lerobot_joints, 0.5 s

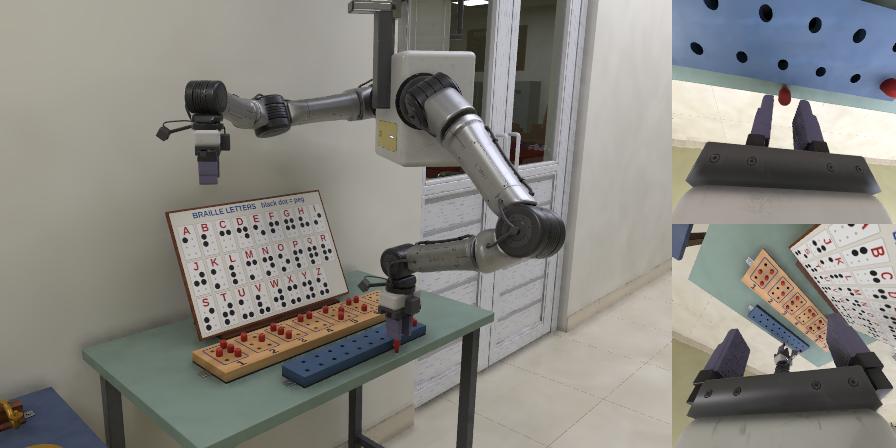R joints 81 -15 -73 56 72 -101 68, 540 178 396, 0 0 -100, 0 -100 0, 94. L joints -31 49 -38 128 12 -74 -1, 112 261 31, 0 0 -100, -82 -57 0, 26. Torso joints 509. Base. Camera 457 1499 581, -15 -96 -22, -99 15 1
{"right_j1.pos": 81.2, "right_j2.pos": -14.9, "right_j3.pos": -72.7, "right_j4.pos": 56.1, "right_j5.pos": 71.7, "right_j6.pos": -101.1, "right_j7.pos": 67.9, "right_grip.pos": 100, "left_j1.pos": -30.5, "left_j2.pos": 49.0, "left_j3.pos": -37.6, "left_j4.pos": 128.1, "left_j5.pos": 12.4, "left_j6.pos": -73.6, "left_j7.pos": -1.0, "left_grip.pos": 28, "t1.pos": 509.2, "forward.pos": 0.0, "left.pos": 0.0, "turn_left.pos": 0.0}

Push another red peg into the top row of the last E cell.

{"right_j1.pos": 81.2, "right_j2.pos": -14.9, "right_j3.pos": -72.7, "right_j4.pos": 56.1, "right_j5.pos": 71.7, "right_j6.pos": -101.1, "right_j7.pos": 67.9, "right_grip.pos": 100, "left_j1.pos": -29.5, "left_j2.pos": 47.1, "left_j3.pos": -38.6, "left_j4.pos": 123.5, "left_j5.pos": 11.8, "left_j6.pos": -70.8, "left_j7.pos": -2.1, "left_grip.pos": 28, "t1.pos": 509.1, "forward.pos": -0.1, "left.pos": 0.0, "turn_left.pos": 0.0}
